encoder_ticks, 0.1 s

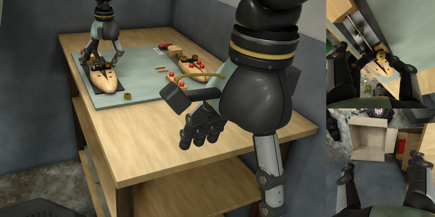R joints 6 120 -20 106 -68 25 15, 375 -571 220, 0 0 -100, 0 100 0, 126, tips 0 -75 145, 23 74 147, 0 74 147, -23 74 147. L joints 109 29 -125 127 -60 -3 -31, 404 143 69, 1 -1 -100, 83 -55 2, 17, tips 0 19 145, 23 -81 144, 0 -15 146, -23 -79 144. Torso joints 746. Base. Camera 181 -767 467, 38 76 -53, 91 -41 6
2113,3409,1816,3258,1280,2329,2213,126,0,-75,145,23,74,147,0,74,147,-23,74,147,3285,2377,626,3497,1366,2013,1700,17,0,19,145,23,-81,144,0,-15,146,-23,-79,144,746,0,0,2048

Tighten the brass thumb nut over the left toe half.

2113,3409,1816,3258,1280,2329,2213,126,0,-75,145,23,74,147,0,74,147,-23,74,147,3295,2376,615,3494,1377,2022,1359,2,0,7,140,23,-79,145,0,4,138,-23,-79,145,746,0,0,2048
